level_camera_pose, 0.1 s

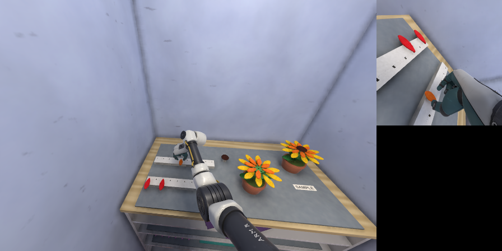R -48 603 569, 2 97 24, -100 0 9, 15, tips 16 25 124, 15 68 126, 6 44 74, -10 40 66, -21 39 60. Base. Head -10 31. Camera 678, 0 53 85, 100 0 0
R488651392502597524400500509015t500500500i500500500m500500500r500500500l500500500 B500500500 E500500

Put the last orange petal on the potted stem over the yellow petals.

R488653392503597524400500510015l499500499
